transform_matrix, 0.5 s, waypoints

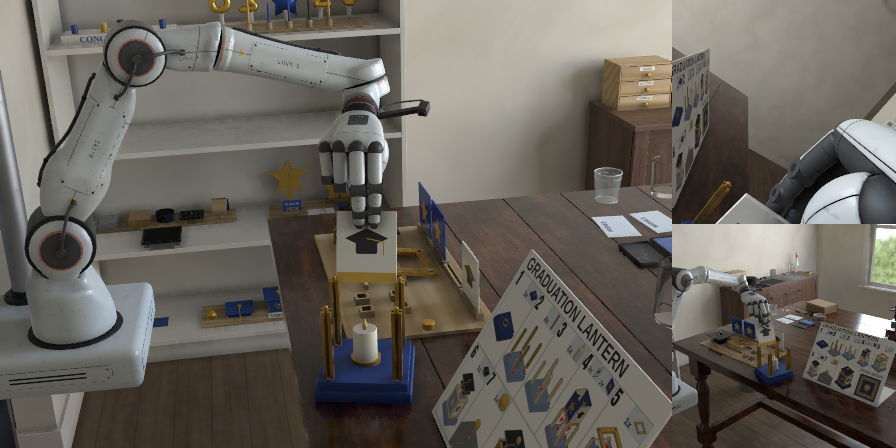R 592 -133 254, -10 -40 -91, -21 -89 41, 0, tips 22 57 177, 34 78 178, 9 78 178, -15 60 80, -31 60 73. Base. Camera 406 -1478 778, 9 93 -37, 99 -12 -4
matrix: 0.973 -0.208 -0.097 0.592 -0.230 -0.887 -0.400 -0.133 -0.003 0.411 -0.911 0.254; gripper: 0.000; thumb: 0.022 0.057 0.177; index: 0.034 0.078 0.178; middle: 0.009 0.078 0.178; ring: -0.015 0.060 0.080; little: -0.031 0.060 0.073
base: 0.000 0.000 0.000

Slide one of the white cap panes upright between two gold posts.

matrix: 0.972 -0.232 -0.028 0.585 -0.233 -0.965 -0.116 -0.163 -0.001 0.119 -0.993 0.260; thumb: 0.024 0.066 0.174; index: 0.033 0.073 0.176; middle: 0.009 0.073 0.175; ring: -0.015 0.060 0.079; little: -0.031 0.059 0.073
